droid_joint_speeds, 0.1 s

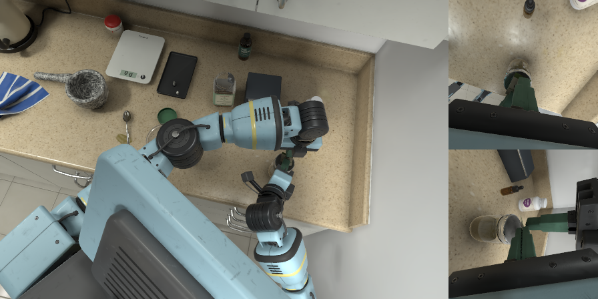R joints 71 12 -55 110 3 -81 138, 585 10 136, 87 24 -43, 41 12 90, 0. L joints 115 -1 -83 42 88 -97 -96, 621 23 141, 0 -2 -100, 65 -76 2, 0. Torso joints 455. Base. Camera 228 -15 962, 30 21 -93, 68 -73 5

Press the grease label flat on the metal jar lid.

[-0.02, 0.00, -0.01, -0.02, -0.02, 0.04, 0.00, 1.00, -0.03, 0.01, -0.01, 0.03, -0.01, 0.03, 0.02, 1.00, 0.000, 0.000, 0.000, 0.00]
